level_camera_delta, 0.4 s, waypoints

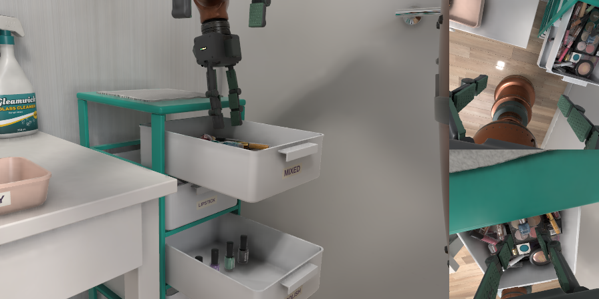R 10 134 868, 16 98 -13, 64 0 77, 50. L -3 -45 561, 0 100 0, 68 0 74, 138. Camera 956, 1 23 97, 100 -3 0

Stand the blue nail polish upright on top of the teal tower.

R509550494 L500500500
